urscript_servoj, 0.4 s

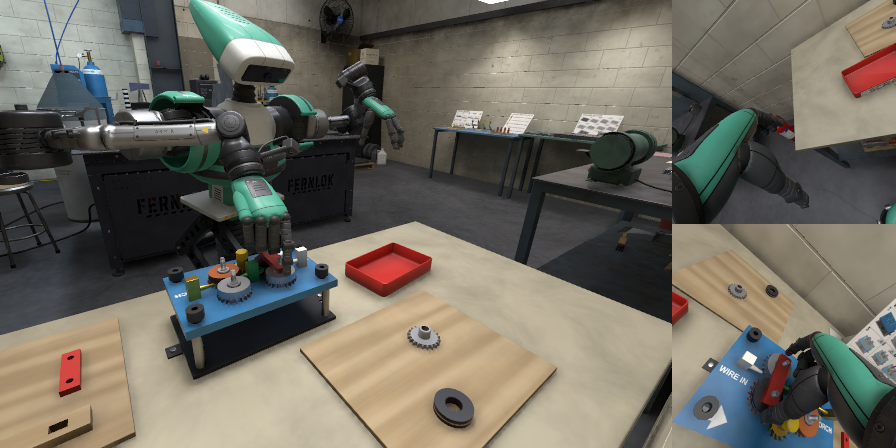R joints 124 85 -111 129 61 -77 68, 463 -327 123, 0 0 -100, 94 -35 0, 61, tips 15 -5 125, 15 99 125, 7 44 74, -10 41 66, -21 39 60. L joints 90 78 -45 139 85 -97 57, 379 228 252, 1 0 -100, -100 0 -1, 96, tips 15 12 123, 21 -106 124, 4 -106 125, -13 -107 122, -28 -104 102. Torso joints 230. Base. Camera 828 -694 383, -51 78 -36, 83 55 3
servoj([2.1697, 1.4808, -1.9374, 2.2513, 1.0652, -1.3470, 1.1793]) # right
rq_move(92) # right
set_thumb([0.015, -0.005, 0.125]) # right
set_index([0.015, 0.099, 0.125]) # right
set_middle([0.007, 0.044, 0.074]) # right
set_ring([-0.010, 0.041, 0.066]) # right
set_little([-0.021, 0.039, 0.060]) # right
servoj([1.5779, 1.3565, -0.7897, 2.4262, 1.4756, -1.6885, 1.0014]) # left
rq_move(0) # left
set_thumb([0.015, 0.012, 0.123]) # left
set_index([0.021, -0.106, 0.124]) # left
set_middle([0.004, -0.106, 0.125]) # left
set_ring([-0.013, -0.107, 0.122]) # left
set_little([-0.028, -0.104, 0.102]) # left
set_torso([0.230])
set_base([0.000, 0.000, 0.0000])

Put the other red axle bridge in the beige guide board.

rq_move(114) # right
set_thumb([0.015, 0.000, 0.125]) # right
set_index([0.015, 0.093, 0.125]) # right
set_middle([0.007, 0.044, 0.073]) # right
set_little([-0.021, 0.039, 0.059]) # right
set_base([0.000, 0.000, -0.0005])
